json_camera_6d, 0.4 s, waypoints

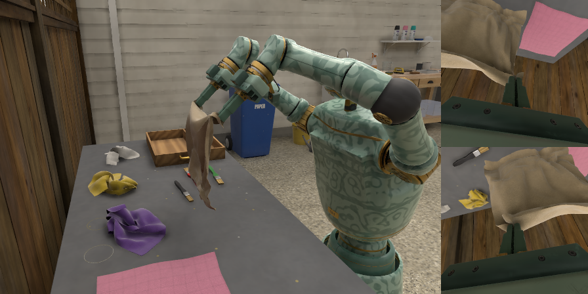R -63 -140 962, -67 74 1, 32 31 -90, 2. L 6 -79 780, -67 74 2, 32 31 -90, 2. Base. Camera 563, 0 -94 -33
{"right": {"position": [-0.063, -0.140, 0.962], "rotation": [0.670, 0.593, 0.445, 0.323, 0.307, -0.895], "gripper": 0.002}, "left": {"position": [0.006, -0.079, 0.780], "rotation": [0.672, 0.593, 0.444, 0.318, 0.310, -0.896], "gripper": 0.002}, "base": [0.000, 0.000, 0.000]}

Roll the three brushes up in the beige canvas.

{"right": {"position": [-0.074, -0.137, 0.959], "rotation": [0.663, 0.597, 0.451, 0.331, 0.306, -0.893], "gripper": 0.003}, "left": {"position": [-0.004, -0.076, 0.777], "rotation": [0.667, 0.599, 0.444, 0.318, 0.310, -0.896], "gripper": 0.003}, "base": [0.000, 0.000, 0.000]}
